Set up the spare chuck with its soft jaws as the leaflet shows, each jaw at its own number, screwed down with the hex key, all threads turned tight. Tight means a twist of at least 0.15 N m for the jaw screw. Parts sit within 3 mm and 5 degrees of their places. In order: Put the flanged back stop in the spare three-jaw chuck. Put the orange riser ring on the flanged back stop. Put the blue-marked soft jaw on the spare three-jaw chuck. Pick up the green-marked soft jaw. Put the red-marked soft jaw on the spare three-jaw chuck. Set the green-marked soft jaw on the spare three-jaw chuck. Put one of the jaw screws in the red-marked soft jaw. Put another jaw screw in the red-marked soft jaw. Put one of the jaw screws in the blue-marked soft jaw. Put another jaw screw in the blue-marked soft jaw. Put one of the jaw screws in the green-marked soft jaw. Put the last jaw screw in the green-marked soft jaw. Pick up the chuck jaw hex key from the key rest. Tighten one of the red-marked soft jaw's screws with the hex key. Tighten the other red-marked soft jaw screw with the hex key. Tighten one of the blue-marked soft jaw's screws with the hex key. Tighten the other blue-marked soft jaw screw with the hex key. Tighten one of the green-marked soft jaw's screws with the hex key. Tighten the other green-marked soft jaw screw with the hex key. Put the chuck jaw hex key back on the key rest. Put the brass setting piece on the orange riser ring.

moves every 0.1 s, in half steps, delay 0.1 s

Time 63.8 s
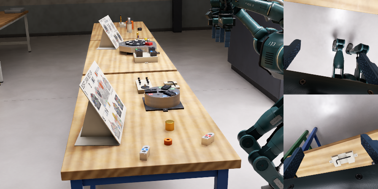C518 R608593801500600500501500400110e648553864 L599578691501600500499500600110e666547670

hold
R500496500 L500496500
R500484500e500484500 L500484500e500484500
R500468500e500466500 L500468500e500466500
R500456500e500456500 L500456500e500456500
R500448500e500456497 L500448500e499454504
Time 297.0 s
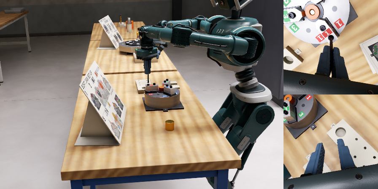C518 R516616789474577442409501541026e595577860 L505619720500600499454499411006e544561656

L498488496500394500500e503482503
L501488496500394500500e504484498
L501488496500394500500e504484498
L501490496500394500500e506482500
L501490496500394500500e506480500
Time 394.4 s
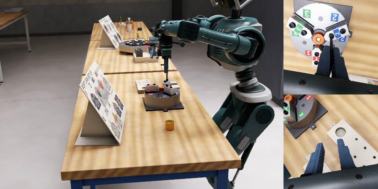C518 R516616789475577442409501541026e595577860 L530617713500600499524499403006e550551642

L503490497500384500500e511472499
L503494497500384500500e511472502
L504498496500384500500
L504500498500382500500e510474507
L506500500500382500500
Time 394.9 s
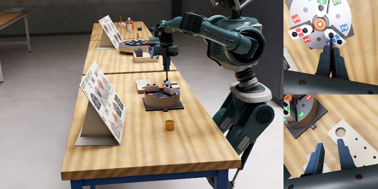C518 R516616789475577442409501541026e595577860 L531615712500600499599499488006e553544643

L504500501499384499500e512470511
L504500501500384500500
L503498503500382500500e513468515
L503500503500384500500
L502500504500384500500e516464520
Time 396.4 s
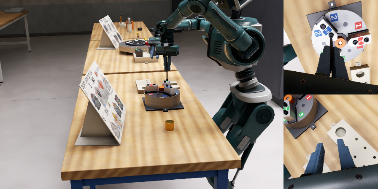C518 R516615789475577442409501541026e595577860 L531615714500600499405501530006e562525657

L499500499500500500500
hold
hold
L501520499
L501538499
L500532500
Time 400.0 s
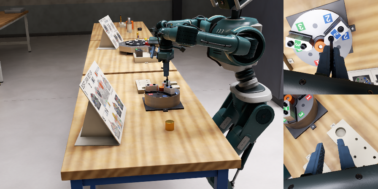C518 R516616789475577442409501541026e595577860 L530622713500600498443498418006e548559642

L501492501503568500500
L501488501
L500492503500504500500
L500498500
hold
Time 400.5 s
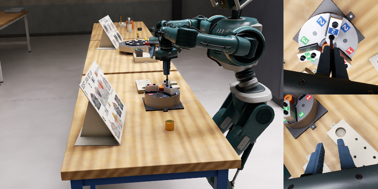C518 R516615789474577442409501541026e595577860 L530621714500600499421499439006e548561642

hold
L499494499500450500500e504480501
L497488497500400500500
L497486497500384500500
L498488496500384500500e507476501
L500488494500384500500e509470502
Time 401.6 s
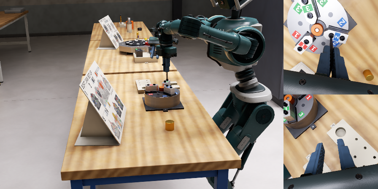C518 R516616789475577442409501541026e595577860 L530615712500600499578499437006e552548642

L504500498500384500500
L506500500500384500500e510472507
L506500500500382500500
L504500501500382500500e512470514
L503500503500384500500
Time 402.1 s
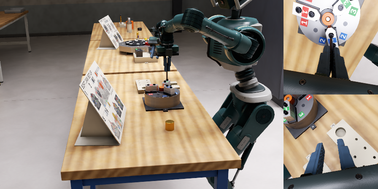C518 R516615789474577442409501541026e595577860 L531615712500600499591500542006e555540644

L503498503500384500500e514466518
L503500503500382500500
L502500504500384500500e515466522
L502500504500384500500
L499498504500382500500e521464527
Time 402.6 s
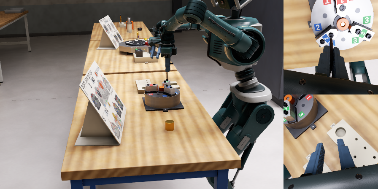C518 R516616789474577442409501541026e595577860 L532615713500600499504501600006e559531650

L499500504500384500500
L497500503500384500500
L496500502500382500500e512480519
L496500502499392501500e503494508
L499500501499434501500
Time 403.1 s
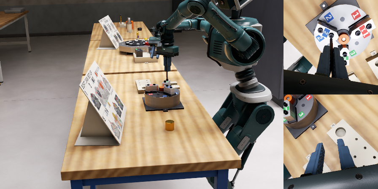C518 R516615789474577442409501541026e595577860 L531615714501600499413501549006e562525656

L500500500500476500500
hold
hold
L500520500
L500536503
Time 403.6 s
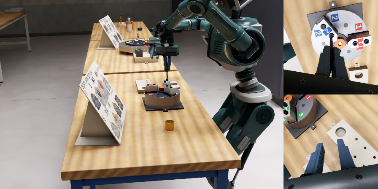C518 R516615789474577442409501541026e595577860 L531617714500600499405501530006e562526657

L501530501
L500514500
L500508500
L500508500
hold
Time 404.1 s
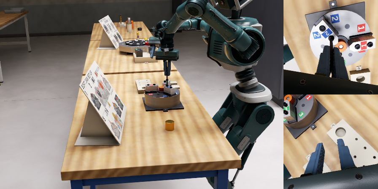C518 R516615789474577442409501541026e595577860 L531622714500600499405501531006e560528658

hold
hold
L501500499501550501500
L504500498501598501500
L503500497501616499500e482534467
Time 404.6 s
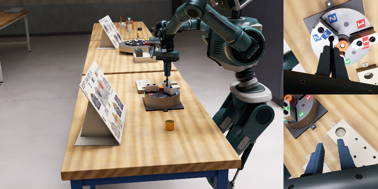C518 R516615789475577442409501541026e595577860 L532622713499600499429500571006e558531654

L503500497500616497500
L501500499500616500500
L500500497501616499500e488532475
L500500497501616499500
L500500497500618500500e489530479
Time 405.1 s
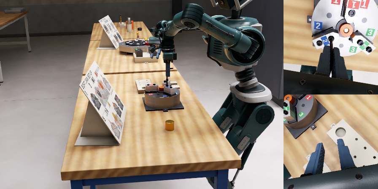C518 R516616789475577442409501541026e595577860 L532622712501600499521501598006e554540647

L497500497500618500500
L497500497501616499500e492528485
L496500499501616499500
L497500500501618501500e494524489
L497500500501618501500
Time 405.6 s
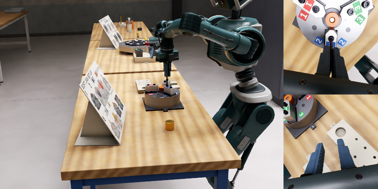C518 R516615789475577442409501541026e595577860 L531622712500600499599500514006e551548643

L496500502501616499500e493524493
L494500503501616499500
L496500504501618501500e493520499
L497500503501618501500
L499500504501618501500
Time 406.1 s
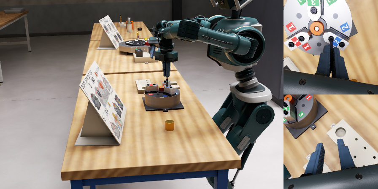C518 R516615789474577442409501541026e595577860 L530622712500600498566498425006e549554642

L499500504501618499500e496516499
L499500504501618499500
L500500506500616500500
L500500506501616501500e496516499
L502500504503618500500
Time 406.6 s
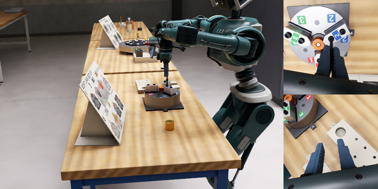C518 R516615789474577442409501541026e595577860 L530622713500600498462498408006e548559642

L502498504503610500500
L502494504500568500500e500500500
L500488503500524500500
hold
L500496500
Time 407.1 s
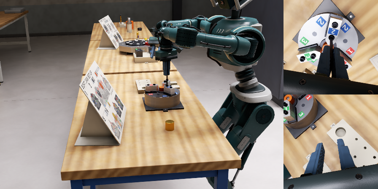C518 R516615789475577442409501541026e595577860 L530621714500600499420500440006e548560642

hold
hold
L499494499500450500500
L498490496500402500500
L498488496500386500500e507476498
L498488496500384500500e508470500
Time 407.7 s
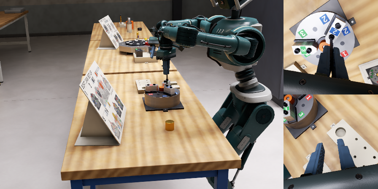C518 R516615789474577442409501541026e595577860 L530619713500600499467499406006e549557642

L498488496499382501500e508472500
L501488496499382499500e507476501
L501490496499384499500e509474502
L501490496500384500500e510472501
L503494497500382500500e510474501
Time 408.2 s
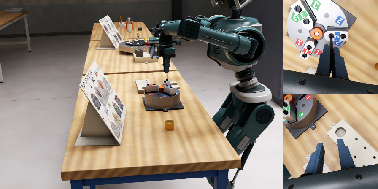C518 R516616789475577442409501541026e595577860 L530616712500600499570499428006e551550642

L504496498500382500500
L506500500500384500500e510474507
L504500498500384500500
L506500500500384500500e510472509
L504500501500384500500
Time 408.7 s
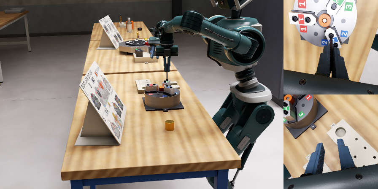C518 R516616789475577442409501541026e595577860 L531616712500600499598500519006e554543643

L504500501500382500500e512468514
L503500503500382500500
L502500504500384500500e515466519
L502500504500384500500
L500498503500382500500e517466523
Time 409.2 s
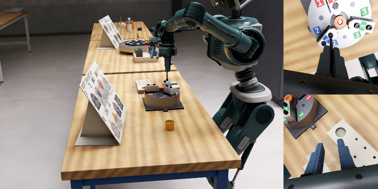C518 R516616789475577442409501541026e595577860 L532616713500600499526501596006e557534648

L499498504500382500500
L499500504500384500500e518464530
L499500504500384500500
L497500503500384500500e515476522
L497500500500392500500
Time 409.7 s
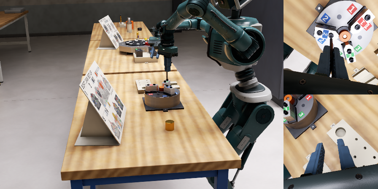C518 R516615789474577442409501541026e595577860 L531615714500600499425501567006e562525656

L497500500499432501500
L499500501499476501500
hold
hold
L501518499
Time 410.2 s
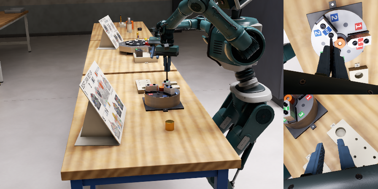C518 R516615789475577442409501541026e595577860 L531616714500600499405500531006e563523658

L501536499
L500530500
L500514500
L500508500
L500508500
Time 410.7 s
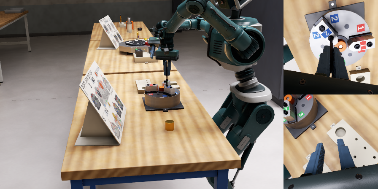C518 R516615789474577442409501541026e595577860 L531621714500600499405500531006e561526659

hold
L500502500
hold
hold
L501500499501550499500
L504500498501598499500
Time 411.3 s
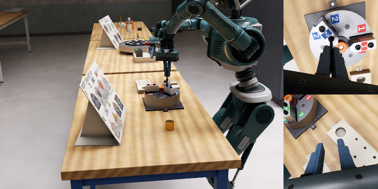C518 R516615790474577442409501541026e595577860 L531622714500600499411501545006e559528658

L503500497501614499500e481534464
L503500497501616499500
L501500496500616500500e486534471
L501500496501616499500
L500500497501616499500e486532477
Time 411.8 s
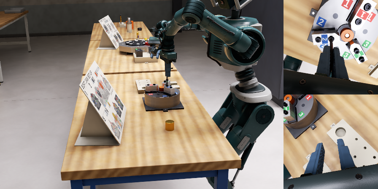C518 R516616789475577442409501541026e595577860 L532622713500600499499501600006e555537649

L500500497500616500500
L497500497500616500500e491528483
L497500497501616499500
L496500499501616499500e491528486
L496500499501618501500
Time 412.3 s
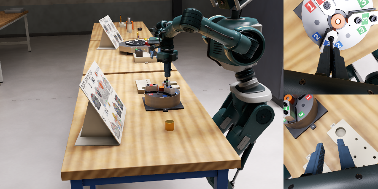C518 R516616789475577442409501541026e595577860 L531623712501600499583500556006e552545644

L497500500501616501500e492524490
L496500502500616500500
L496500502500616500500e493522496
L496500502501616501500
L497500503501618501500e494522495
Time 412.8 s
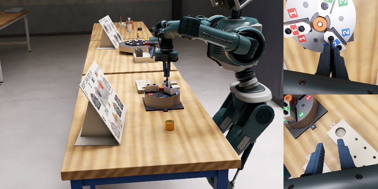C518 R516615789474577442409501541026e595577860 L530623712500600498581499442006e550552642

L496500504500618500500
L497500506500616500500e494516500
L499500504501616501500
L499500504501616501500
L500500506501616499500e496516499
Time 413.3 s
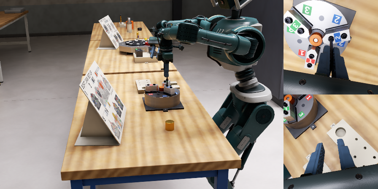C518 R516615789474577442409501541026e595577860 L530623713500600498484498401006e548558642

L500500506501616499500
L502498504501610501500
L502492504501568501500e500502500
L500488503501524501500
L499490501
